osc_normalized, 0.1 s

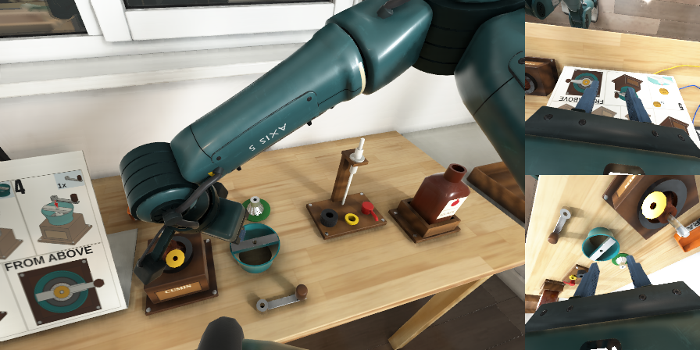R 379 19 151, 39 -21 -90, 47 88 0, 50. L 282 387 209, 0 0 -100, 0 100 0, 48. Base. Head -8 41. Camera 113 -11 499, 75 -10 -66, -14 -99 0

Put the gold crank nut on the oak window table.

[-0.016, 0.038, 0.008, -0.020, -0.044, 0.094, 0.10, 0.000, 0.000, 0.000, 0.000, 0.000, 0.000, 0.13, 0.000, 0.000, 0.000, 0.000, 0.000]
